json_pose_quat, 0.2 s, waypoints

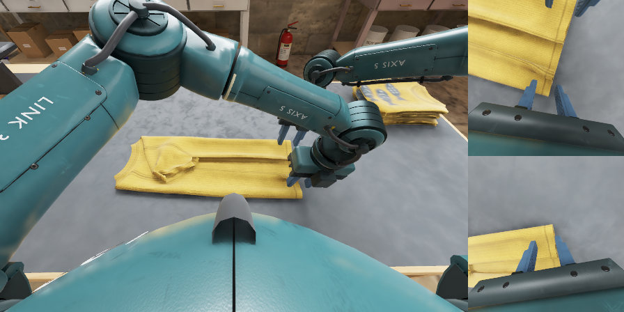R 476 -156 878, -3 12 -99, -1 -99 -12, 36. L 339 -159 879, 13 12 -98, 0 -99 -12, 36. Base. Head 0 52. Camera 105 0 1280, 62 0 -79, 0 -100 0
{"right": {"position": [0.476, -0.156, 0.878], "rotation": [0.060, -0.998, 0.002, 0.016], "gripper": 0.036}, "left": {"position": [0.339, -0.159, 0.879], "rotation": [0.058, -0.996, 0.001, -0.066], "gripper": 0.036}, "base": [0.000, 0.000, 0.000], "head": [0.000, 0.906]}

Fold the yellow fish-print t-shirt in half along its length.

{"right": {"position": [0.476, -0.156, 0.866], "rotation": [0.060, -0.998, 0.004, 0.016]}, "left": {"position": [0.337, -0.157, 0.868], "rotation": [0.058, -0.996, 0.006, -0.066]}}
